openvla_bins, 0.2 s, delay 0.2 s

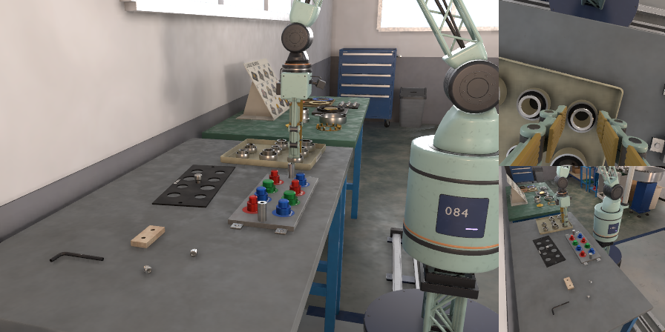R 146 -57 1455, 1 96 29, -23 28 -93, 49. Base. Camera 1218, -1 -96 -29

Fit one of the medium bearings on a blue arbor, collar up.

128 128 128 128 128 128 14 128 128 128
